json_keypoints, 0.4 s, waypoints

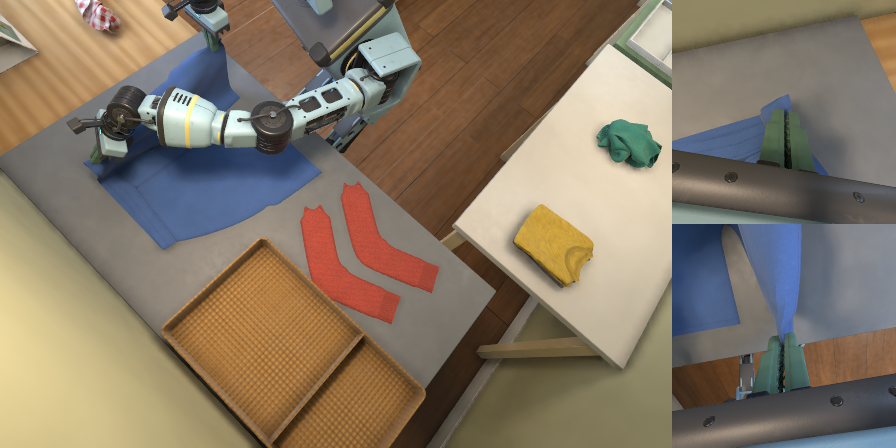R 409 -51 212, 0 1 -100, 26 -97 -1, 4. L 797 62 120, 61 -15 -77, -26 -97 -1, 3. Base. Camera 665 729 1041, -30 -22 -93, -83 54 14
{"right": {"points": [409.7, -52.1, 332.2, 406.3, -39.1, 212.4, 412.5, -62.2, 212.1]}, "left": {"points": [723.8, 80.1, 212.7, 794.5, 50.6, 119.7, 800.5, 72.5, 120.0]}, "base": [0.0, 0.0, 0.000]}

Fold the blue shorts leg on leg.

{"right": {"points": [409.1, -51.4, 332.7, 406.2, -40.4, 212.8, 411.5, -59.7, 212.6]}, "left": {"points": [723.2, 80.6, 213.2, 794.2, 51.5, 120.3, 799.8, 72.4, 120.6]}, "base": [-18.9, 64.1, -0.027]}
